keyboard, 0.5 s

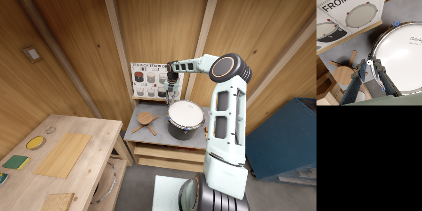R 92 569 608, 0 100 0, 96 0 -27, 23. Base. Camera 808, 0 71 70, 100 0 0

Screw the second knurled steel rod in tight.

> q4 x15
